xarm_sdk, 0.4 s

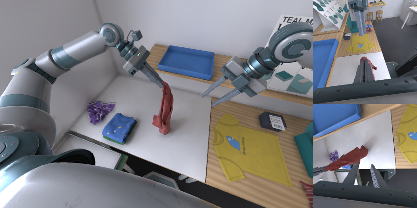R 489 -93 1231, 1 38 -93, -35 -87 -36, 45. L 497 121 1245, -1 -73 -69, -100 1 0, 3. Base. Head 18 52. Camera 127 24 1593, 58 19 -79, 31 -95 0
right.set_servo_cartesian([488.6, -92.6, 1231.1, -159.0, 7.0, -19.6])
right.set_gripper_position(300)
left.set_servo_cartesian([497.3, 121.4, 1245.2, 180.0, -46.7, -90.4])
left.set_gripper_position(18)
base.move(0.0, 0.0, 0.0)
head.move(18.1, 52.1)

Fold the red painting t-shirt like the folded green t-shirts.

right.set_servo_cartesian([485.5, -106.8, 1223.4, -154.1, -1.0, -3.9])
left.set_servo_cartesian([495.1, 124.6, 1264.0, 180.0, -45.4, -90.5])
left.set_gripper_position(0)
